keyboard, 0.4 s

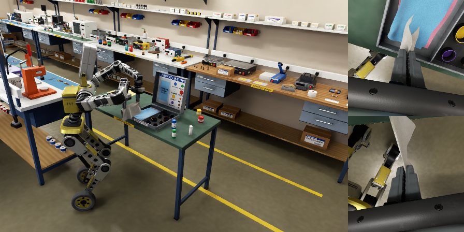R -360 849 1844, -2 100 -5, 87 0 -50, 2. L -271 850 2000, -3 100 -4, 87 0 -50, 3. Base. Camera 1019, 2 44 90, 100 -5 0

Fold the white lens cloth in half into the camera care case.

R> z2 L> z3 B 85 3 3.7
